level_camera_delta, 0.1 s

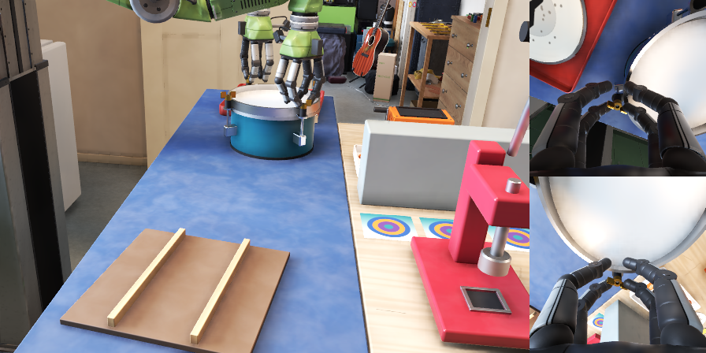R 88 313 1162, 0 100 0, 76 0 65, 15, tips 18 -16 147, 18 15 147, -18 16 147, -18 -16 147. L -9 313 1366, 1 100 1, 35 1 -93, 16, tips 18 16 147, 18 -16 146, -18 -17 147, -18 16 147. Base. Camera 459, 2 40 92, 100 -4 0

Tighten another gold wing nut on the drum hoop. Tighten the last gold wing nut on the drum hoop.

R500500501500501500501t500500500i500501499m500490497r500513495 L500501498500515500499i500500500m500512496r500488496
